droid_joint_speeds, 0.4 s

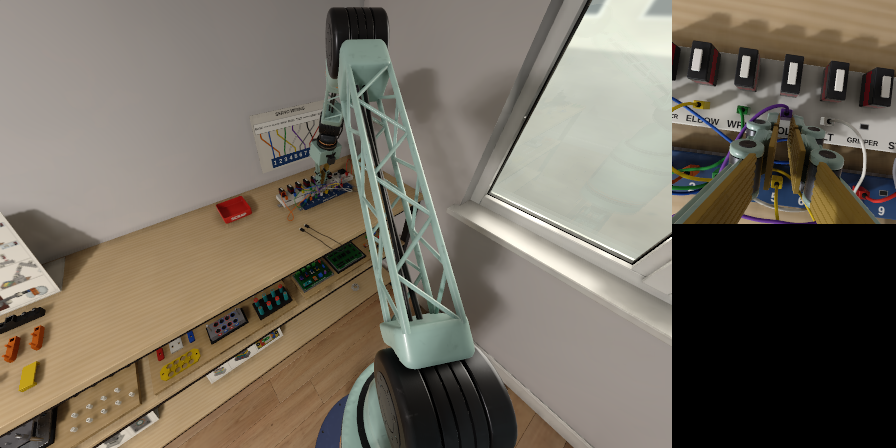R joints 27 55 80 14 32 -37, 949 -414 65, 28 0 -96, 0 -100 0, 11. Torso joints 166. Base. Camera 47 160 752, 59 -44 -68, -60 -80 0

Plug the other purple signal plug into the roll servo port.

[0.06, -0.06, 0.32, 0.87, -0.45, -0.87, 1.00, 0.000, 0.000, 0.000, 0.000]
